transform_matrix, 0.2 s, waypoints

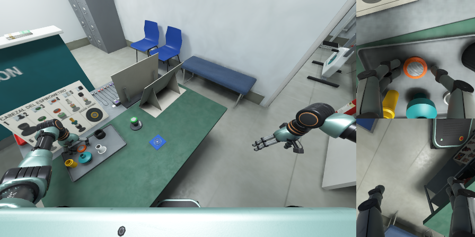R 381 -447 203, 0 0 -100, 0 100 0, 126, tips 0 -75 146, 12 74 147, -12 74 147. L 458 616 20, 0 0 -100, 57 -82 0, 63, tips 0 41 146, 12 -39 146, -12 -39 146. Base. Head 0 52. Camera 128 -1 749, 61 0 -79, 0 -100 0
right matrix: -1.000 0.000 -0.003 0.381 0.000 1.000 0.001 -0.447 0.003 0.001 -1.000 0.203; gripper: 0.126; thumb: 0.000 -0.075 0.146; index: 0.012 0.074 0.147; middle: -0.012 0.074 0.147
left matrix: 0.820 0.572 0.004 0.458 0.572 -0.820 0.003 0.616 0.005 0.000 -1.000 0.020; gripper: 0.063; thumb: 0.000 0.041 0.146; index: 0.012 -0.039 0.146; middle: -0.012 -0.039 0.146
base: 0.000 0.000 0.000
head: -0.001 0.908

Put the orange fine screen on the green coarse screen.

right matrix: -1.000 0.000 -0.002 0.381 0.000 1.000 0.000 -0.447 0.002 0.000 -1.000 0.203
left matrix: 0.820 0.572 0.005 0.458 0.572 -0.820 0.001 0.616 0.005 0.001 -1.000 0.020; gripper: 0.057; thumb: 0.000 0.037 0.146; index: 0.012 -0.035 0.146; middle: -0.012 -0.035 0.146
